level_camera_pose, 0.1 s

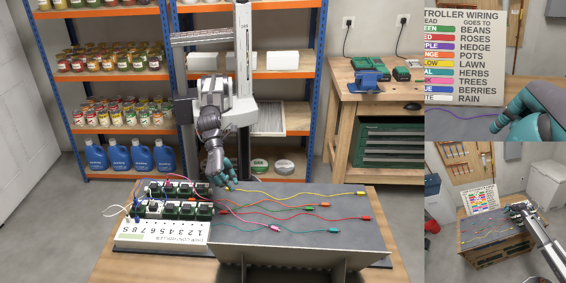R 15 769 924, 52 82 -23, -42 1 -91, 8, tips 15 28 122, 15 67 123, 6 37 87, -9 31 79, -18 32 70. Base. Camera 925, -4 54 84, 100 7 0
R504692481552582477458501409008t500500500i500500500m500500500r500500500l500500500 B500500500

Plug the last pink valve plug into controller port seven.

R515697475551582474455500411009t500499500r500500499l500500501
